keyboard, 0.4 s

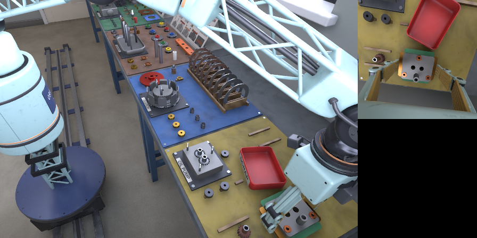R 281 563 250, 0 100 0, 91 0 41, 127. Camera 584, 0 69 72, 100 0 0

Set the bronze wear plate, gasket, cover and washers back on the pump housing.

> r9 x10
